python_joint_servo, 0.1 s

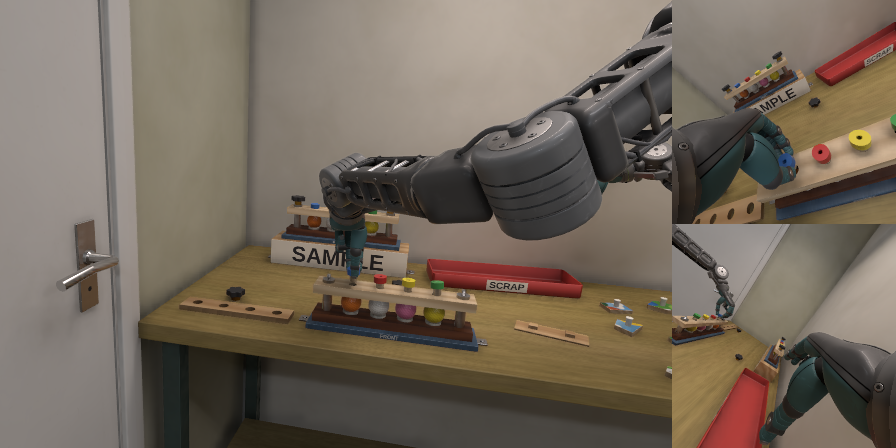R joints -29 2 30 139 72 -74 -54, 355 -261 1097, 38 32 -87, 67 55 50, 96, tips 15 -12 123, 21 106 124, 4 106 125, -13 107 122. L joints 16 56 -28 93 82 -50 -34, 524 328 982, 0 -9 -100, -73 68 -6, 15, tips 16 -30 124, 25 -59 125, 6 -61 125, -10 -43 55. Torso joints 526. Base. Camera -74 962 1263, 70 -68 -22, -68 -73 6
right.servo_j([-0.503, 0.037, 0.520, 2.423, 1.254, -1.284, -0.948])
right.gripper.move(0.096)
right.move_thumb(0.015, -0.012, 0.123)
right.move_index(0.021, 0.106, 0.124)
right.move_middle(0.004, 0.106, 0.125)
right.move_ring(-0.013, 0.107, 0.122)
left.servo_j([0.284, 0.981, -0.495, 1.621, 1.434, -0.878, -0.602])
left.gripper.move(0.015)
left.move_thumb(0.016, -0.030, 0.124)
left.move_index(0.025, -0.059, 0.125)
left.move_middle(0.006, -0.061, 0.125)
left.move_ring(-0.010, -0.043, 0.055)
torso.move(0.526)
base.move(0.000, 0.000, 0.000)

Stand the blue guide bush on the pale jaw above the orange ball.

left.servo_j([0.280, 0.980, -0.496, 1.621, 1.433, -0.873, -0.603])
left.gripper.move(0.001)
left.move_thumb(0.018, -0.051, 0.116)
left.move_index(0.022, -0.049, 0.122)
left.move_middle(0.006, -0.050, 0.120)
